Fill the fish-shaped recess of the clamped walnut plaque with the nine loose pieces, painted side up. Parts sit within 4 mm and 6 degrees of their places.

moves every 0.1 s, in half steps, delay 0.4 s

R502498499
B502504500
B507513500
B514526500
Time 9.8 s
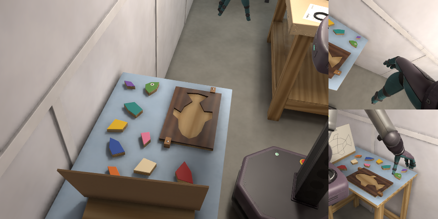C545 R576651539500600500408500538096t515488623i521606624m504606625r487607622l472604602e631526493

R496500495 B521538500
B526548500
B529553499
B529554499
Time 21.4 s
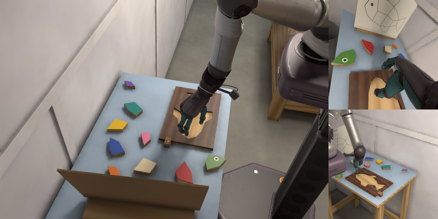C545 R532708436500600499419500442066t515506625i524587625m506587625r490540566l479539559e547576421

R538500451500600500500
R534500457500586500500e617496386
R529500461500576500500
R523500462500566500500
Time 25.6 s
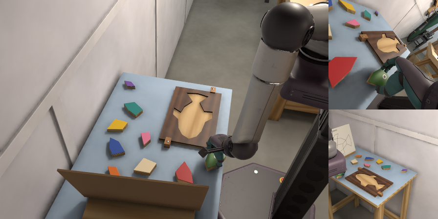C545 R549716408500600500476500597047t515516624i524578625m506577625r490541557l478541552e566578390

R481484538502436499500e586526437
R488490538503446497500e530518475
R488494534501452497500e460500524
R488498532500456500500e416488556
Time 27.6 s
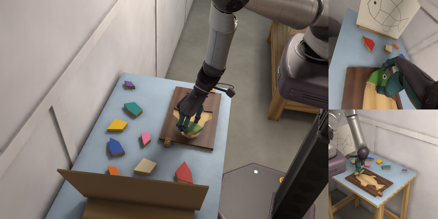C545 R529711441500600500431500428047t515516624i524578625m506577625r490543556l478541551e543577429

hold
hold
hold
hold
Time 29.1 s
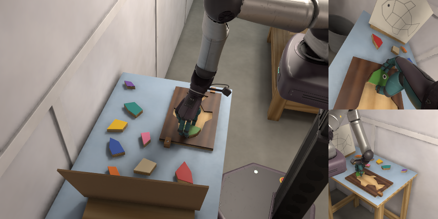C545 R528717442500600500443500418047t515516624i524578625m506577625r490543556l478541551e540585432

hold
hold
hold
R504500499
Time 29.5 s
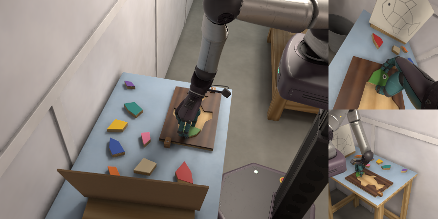C545 R528718442500600500443500418047t515516624i524578625m506577625r490543556l478541551e540586432

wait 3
Rt501515498i499491499m500495499
Rt500506500i500496500m500498500
R503498501t500499500i500501500m500501500
R503496501t500497500i500503500m500503500
R503490501t500496500i500505500m500505500
R501480502t501503500i500498500m500499500r500497510l501498509
R494460500500510500500t501511499i500494499m500495499r500497509l501498508
R480442496500520500500t501517498i499490499m500491499r500499504l500499504
R444444492500536500500t500503500i500499500m500499500r500500503l500500502
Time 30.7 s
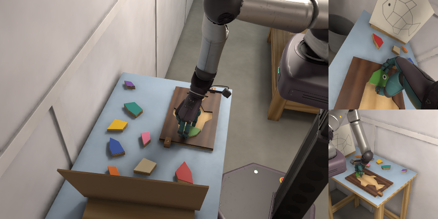C545 R528718442500600500443500418051t514513624i524580625m506579625r490543556l478541551e540586432

R410458484500548500500t500494501
R382476481500560500500m500504501r500500502e516472478
R368488478500568500500r500500501l500500501
R363494477500572500500
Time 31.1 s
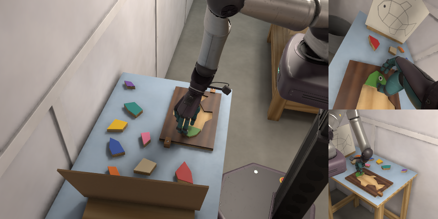C545 R527712441500600500439500421034t515525623i523574625m506574624r490541563l479539557e542581431

R365498476501570502500
R381508480501562502500
R405520482501550502500
R439528489501534502500
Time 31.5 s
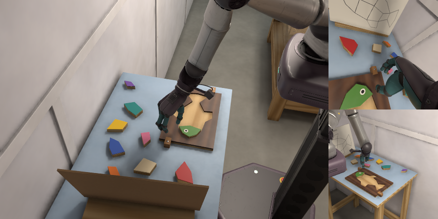C545 R509708439501600500417501444046t515517625i524577625m506577625r490540565l479539559e544575429

R471530495501520502500
R489520499
hold
hold
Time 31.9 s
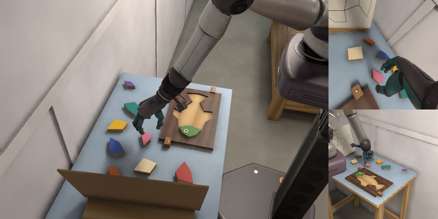C545 R490710435501600500404501474046t515516625i524577625m506578625r490540566l478539560e545577426

R503502501
hold
hold
R504512501
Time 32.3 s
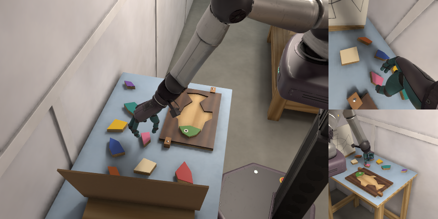C545 R487713435500600500402500479046t515516625i524577625m506578625r490540566l478539560e544581424

R504524501498502501500t500502500e495528491
R504534501t500507499i500498500m500498500e494534489
R503534501t500506500i500495500m500495500e493538492
R503526501500500500500t500512500i500488500m500488500
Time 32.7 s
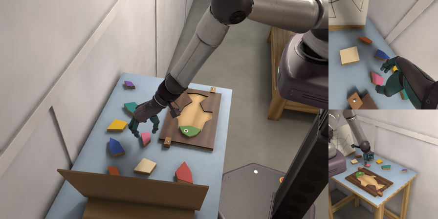C545 R487714435500600500402500479046t515516625i524577625m506578625r490540566l478539560e544582423

R503516501t500510500i500488500m500488500
R503508501t500502500i500499500m500499500
Rt500508497i499499499m500498498r500500499l500500499
Rt501515495i499496498m500496497r500500497l501500497
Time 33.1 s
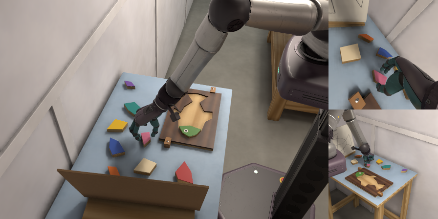C545 R488719435500600500402500480037t515522624i524574625m506574625r490540566l478539560e543586422

Rt501516495i499493498m500493497
Rt501515496i499491498m500492498r500500497
Rr500500497l501500498
Rl501500498
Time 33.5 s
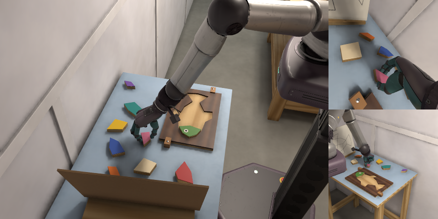C545 R488720435500600500402500480028t515527624i523569625m506570625r490540565l478539559e542588422

Ri499492498r500500497l500500498
Rr500500497l500500498
R503488501
R503474501r500501498l500501498
R507448502500502500500
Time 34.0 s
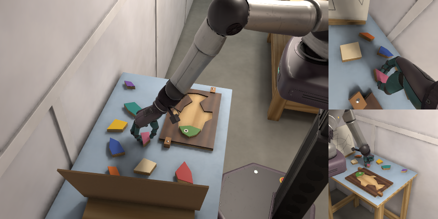C545 R488720435500600500402500480026t515528624i523569625m507569625r490540561l479539555e542588422

R518428509500504500500
R553428524500508500500m499492497r499501499l500501499
R591444543500512500500e528442482
R623466557500514500500e523466473
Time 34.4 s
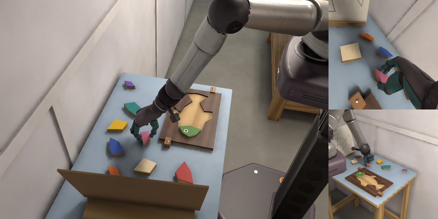C545 R487718435500600500402500480027t515528624i523569625m507569625r490540558l479540553e543587422

R638482565500516500500r500501499l500501499e515486476
R644492567500516500500e506500485
R644498569500518500500e497512492
R644500569500518500500e490522501
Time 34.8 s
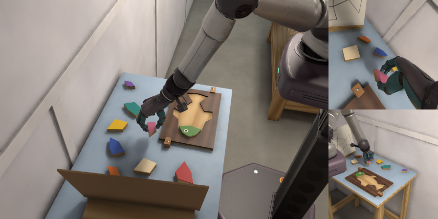C545 R496708439500600500401500484026t515528624i523569625m506569625r490541557l478541552e546577422

R647500570500518500500e484534508
R647500570500516500500e477544519
R642504568500516500500e470558529
R621520558500514500500e466576535
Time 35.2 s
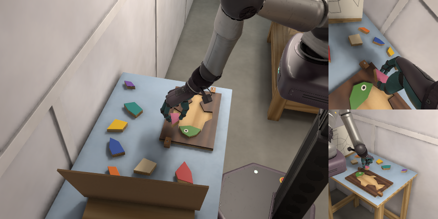C545 R518707449500600500400500493026t515527624i523569625m506569625r490542556l478542551e548576418

R593536544500512500500e468588530
R560544526
R532540512
R515526506
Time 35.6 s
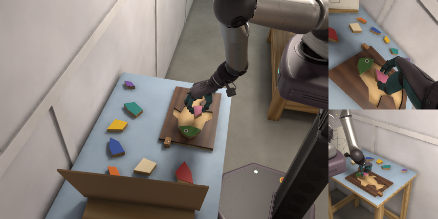C545 R540708460499600500400499502026t515527624i523569625m506569625r490542556l478542551e545582421

R505514502
hold
hold
hold
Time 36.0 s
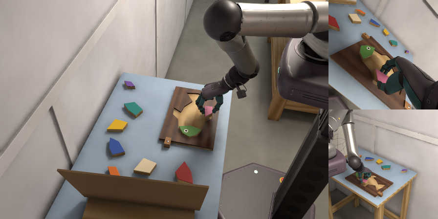C545 R549714464499600500400499506026t515527624i523569625m506569625r490542556l478542551e540594425

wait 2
R503500501
R503504501
R503506501
R503510501
R503512501
R503512501
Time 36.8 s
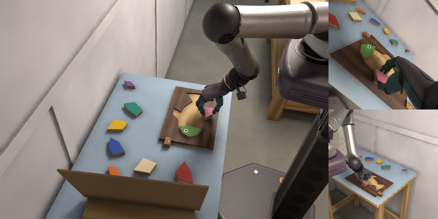C545 R549715464500600500400500507026t515527624i523569625m506569625r490542556l478542551e540597425

R504512501
R504508501
hold
hold
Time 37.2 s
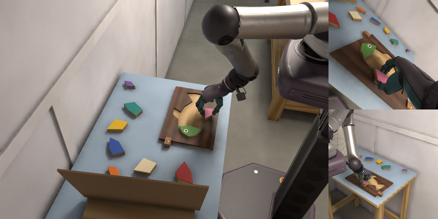C545 R549717464500600500400500507026t515527624i523569625m506569625r490542556l478542551e540598425

hold
Rt500510498i500495499m500495499r500501500
R503498501t500502500i500499500m500499500r500501500
Rt500499500i500502500m500502500r500499500
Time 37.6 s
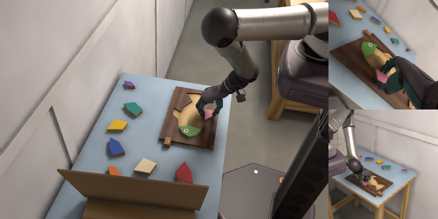C545 R550718464500600500400500507026t515527624i523568625m506569625r490542556l478542551e539600426

R503494501t500497500i500504500m500504500r500499500
R503488501
R502476499t500500499i500499500m500499500
R499454490500498500500t500489500i500509500m500509500r500498502l500499501
R491436474500496500500t500482500i500515500m500515500r500499506l501498505e523422469
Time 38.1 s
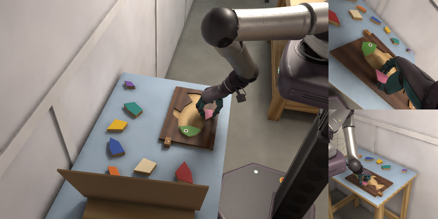C545 R550718464500600500400500507029t515526624i523569625m506570625r490543556l478542551e539600426

R476440436500492500500i500515500r500499506l500498504e539408440
R461456397500490500500t500490500l501498504e556408415
R448476366500486500500r500500502l500499504e566416403
R443490352500486500500r500500502l501500504e573428403
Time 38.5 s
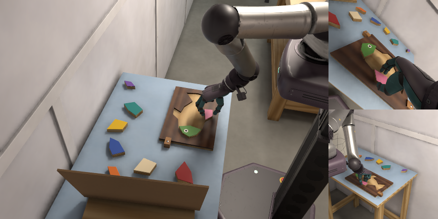C545 R550715464500600500400500506035t515523624i523573625m506573625r490541557l478542551e540596425

R441496347500484500500r500500502e573440411
R442498344500484500500r500500502e574450420
R442496344500484500500r500500502e572458427
R442498344500484500500e570468432
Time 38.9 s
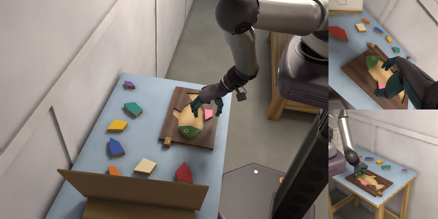C545 R544707451500600500400500502066t515506624i524587625m506587625r490540563l479539557e547582414

R440496345500486500500e565478437
R443500346500486500500e559490444
R449510365498488501500e544508449
R460524391500490500500
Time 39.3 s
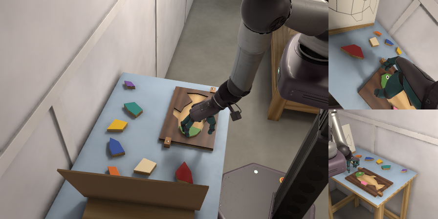C545 R534707427500600500400500493067t515506624i524587625m506587625r490540565l479539559e558574401

R477532432500492500500
R488532464
R497524486
hold
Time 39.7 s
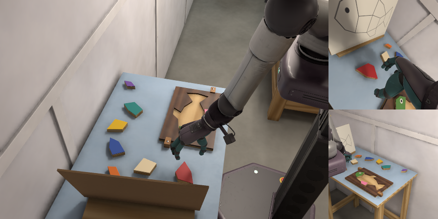C545 R525708403500600500401500485067t515506624i524587625m506587625r490540566l479539559e567572392

hold
hold
hold
hold
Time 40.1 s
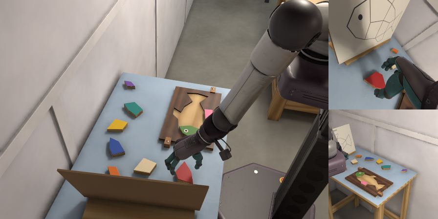C545 R522713394500600501402500482067t515506624i524587625m506587625r490540566l479539559e569577388

hold
R501498504
hold
hold
R501498502
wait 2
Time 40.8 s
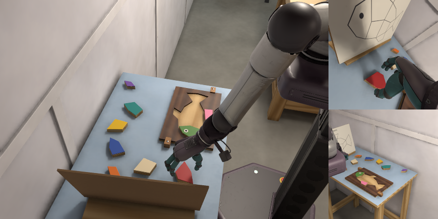C545 R521713394500600500402500482067t515506624i524587625m506587625r490540566l479539559e568577388

R503512501498500501500
R503524501t500502500i500499500
R503534501t500507500i500496500m500497500r500500499
R503536501t500506500i500495500m500495500r500500501
R503528501t500513500i500488500m500488500
R503518501i500489500m500488500r500500501
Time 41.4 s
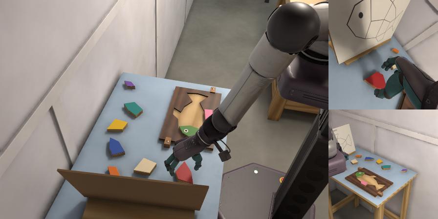C545 R521714394500600500402500482067t515506624i524587625m506587625r490540566l479539559e568578388

Rt500504500i500498500m500499500r500500499
R503504501t501510499i500499500m500498499r500500497l500500498
Rt502518497i499496499m500495498
Rt501516497i499494499r500500497l501500497
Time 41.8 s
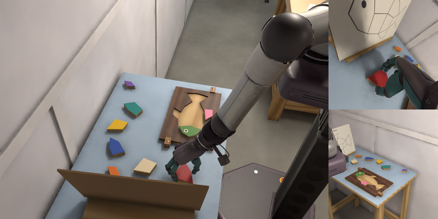C545 R521719394500600500402500482049t515515624i524579625m506580625r490540566l479539559e566583387

Rt501517497i499491499m500491498r500500497
Rm500490498r500500497l501500498
Rr500500497l500500498
Rr500500497l500500498
R503498501
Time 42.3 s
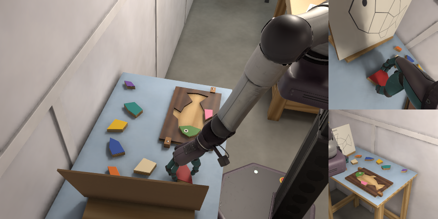C545 R521720394500600500402500482047t515517624i523578625m506580625r490540563l479539557e566584387

R503488501r500501497l500501498
R503474503
R503446508500494500500
R505424520500486500500r499501499l500501498
R512426559500476500500
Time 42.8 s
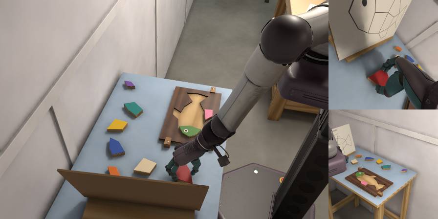C545 R521720394500600500402500482047t515517624i523578625m506579625r491540559l479540554e566584387

R520442603500466500500e448442594
R528466638500458500500t500517497r500501499
R534482655500454500500
R538492660497450499500
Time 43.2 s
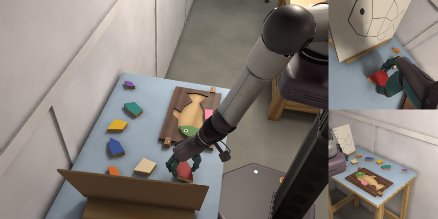C545 R522714395500600500402500480047t515517624i523578625m506579625r490541557l479541552e566577390

R539496664497450499500e425520632
R540498666497450499500e433528626
R540500666499450498500e444536621
R540500666499450498500e452540618
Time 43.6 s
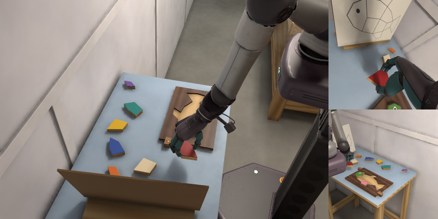C545 R524706413499600501408500460047t515517624i523578625m506579625r490542556l478541551e557570405

R538500667499448498500e459544615
R538500667499448498500e466548611
R539500669499450498500e472552609
R541500668499450498500e478556609
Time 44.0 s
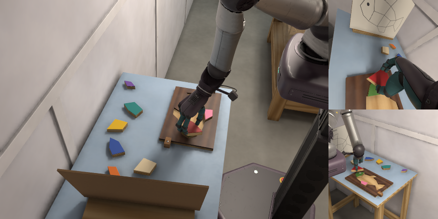C545 R530706438499600500422499437047t515517624i523578625m506579625r490542556l478541551e546574425

R539504662500454500500e484560607
R533520639500460500500
R526536605502466499500
R518544564502476499500
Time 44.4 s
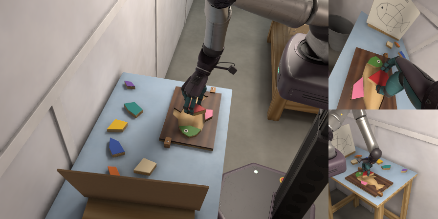C545 R535706464499600500443500418047t515517624i523578625m506579625r490542556l478541551e540581443

R509542533
R505528513500494500500
hold
hold
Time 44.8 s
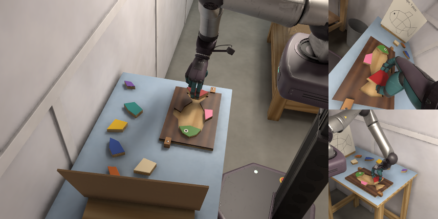C545 R540709487500600500463499407047t515517624i523578625m506579625r490542556l478541551e538591459

hold
R502500499
hold
hold
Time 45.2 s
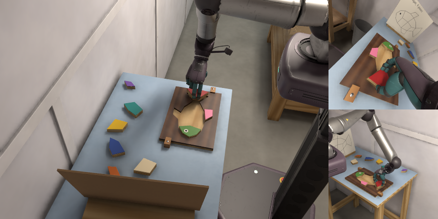C545 R541714491500600500469500405047t515517624i523578625m506579625r490542556l478541551e537596462

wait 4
R504500499
hold
R504502499
R504504499
R504508499t502517497i500492499m499491499r500501500
R503512501
R503514501
R503514501
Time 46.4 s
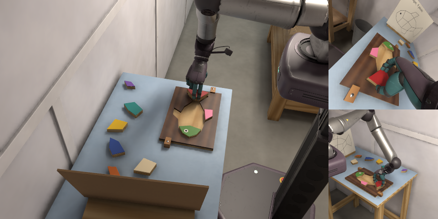C545 R541715491500600500469500405047t515517624i523578625m506579625r490542556l478541551e537597462

R503512501
hold
hold
hold
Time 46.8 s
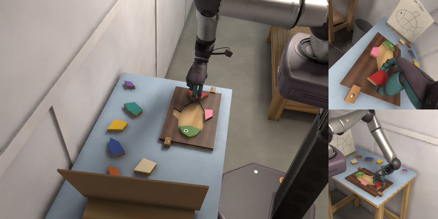C545 R541716491500600500469500405047t515517624i524578625m506579625r490543556l478541551e537598463

Rt501512498i499494499m500494499
R502498499t500504500i500498500m500498500
R502496499t500499500i500501500m500501500
R503494501t500497500i500504500m500503500
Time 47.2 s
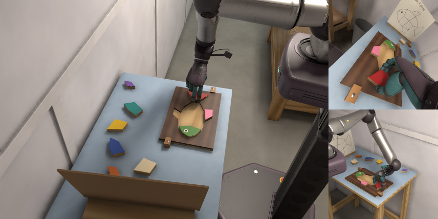C545 R541718491500600500469500405047t515517624i524578625m506579625r490543556l478541551e537599463

R503488501t500496500i500505500m500505500
R502478499t500503500i500498500m501498500r500497510l501498509
R496454493500504500500t500511499i499493500m500493499r500498508l501498507
R485434482500508500500t501518498i499489499m500490498r500499504l500499503
R460436452500516500500t500501500i500499500m500499500r500500503l500500503
R432452420500520500500i500501500m500500501r500500502l500500502
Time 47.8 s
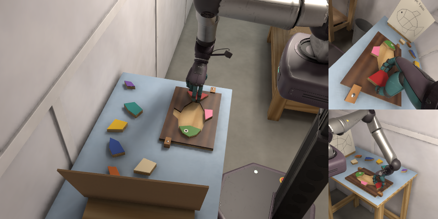C545 R541717491500600500469500405054t515513624i524581625m506582625r490543556l478541551e537599463

R411472395500526500500l500500502e506454413
R402486381500530500500r500500501l500500501e508464406
R398494376500532500500e511472408
R398496374500532500500e514472413
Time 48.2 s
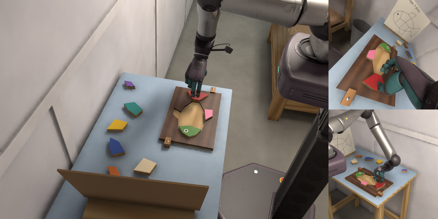C545 R539709489500600500465500406033t516526623i523573625m506575624r490540563l479539557e538591460

R396496375500532500500e516476418
R396496375499532503500e519480420
R396496375499532503500
R396498377499532503500
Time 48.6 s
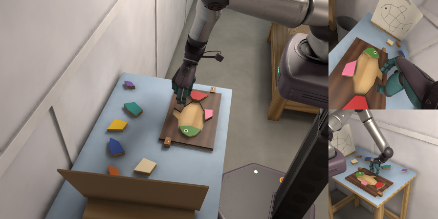C545 R524706472500600500452500412043t515518624i523576625m506576625r490540566l479539560e539584445

R396498377501532502500
R396498377501532502500
R396496375501532502500e519508432
R396496375501532502500e517516437
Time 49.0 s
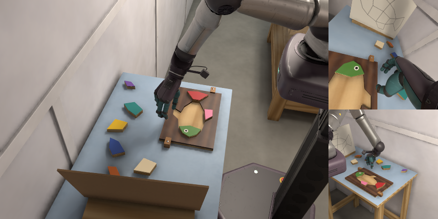C545 R507706452500600500437500422043t515518624i523576625m506576625r490540566l479539560e542581433

R396496375501532502500e515520444
R396498377501532502500e511530452
R396498377501532502500e508538457
R400500380499530503500e505552458
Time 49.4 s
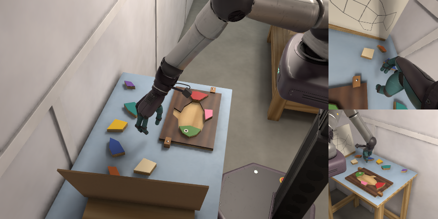C545 R490706433500600500425500434043t515518624i523576625m506576625r490540566l479539560e544580423

R414514396499526503500
R433532422499522503500
R460540452501516502500
R480540477
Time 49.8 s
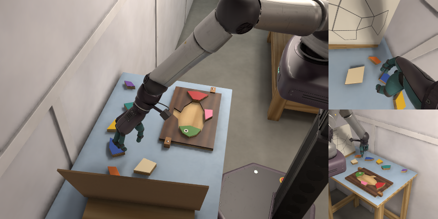C545 R474706413501600500415501448043t515518624i523576625m506576625r490540566l479539560e546584414

R493526492
hold
hold
hold
